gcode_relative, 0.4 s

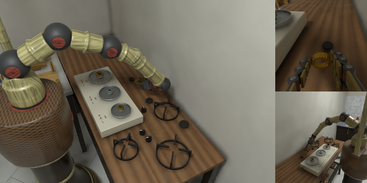R 653 254 66, -32 82 -48, 93 37 1, 42. Base. Camera 339 -890 1008, 20 73 -66, 96 -27 -1

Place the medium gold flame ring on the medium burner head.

G91 G1 X-32.9 Y-8.5 Z56.2 A-12.4 B-8.6 C2.2 S29.7
